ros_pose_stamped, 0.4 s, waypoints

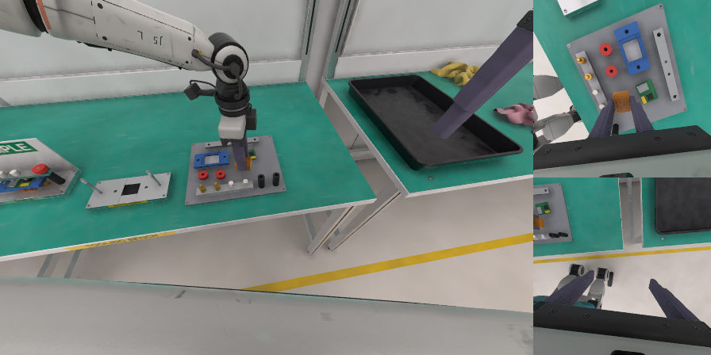R 360 -300 285, 0 0 -100, 0 -100 0, 128. L 477 92 61, 1 0 -100, 100 1 1, 35. Base. Camera 143 4 443, 59 4 -81, 6 -100 0
right_pose: {position: {x: 0.3604, y: -0.2999, z: 0.2853}, orientation: {x: -1.000, y: 0.000, z: 0.000, w: 0.001}}
right_gripper: {position: 0.1280}
left_pose: {position: {x: 0.4772, y: 0.0923, z: 0.0608}, orientation: {x: 0.704, y: 0.710, z: 0.002, w: 0.003}}
left_gripper: {position: 0.0347}
base: {forward: 0.0000, left: 0.0000, turn_left: 0.000}

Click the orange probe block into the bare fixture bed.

right_pose: {position: {x: 0.3602, y: -0.2996, z: 0.2855}, orientation: {x: -1.000, y: 0.000, z: 0.000, w: 0.000}}
left_pose: {position: {x: 0.4416, y: 0.2286, z: 0.1095}, orientation: {x: 0.673, y: 0.740, z: -0.001, w: -0.001}}
left_gripper: {position: 0.0252}
base: {forward: 0.0001, left: 0.0001, turn_left: 0.000}
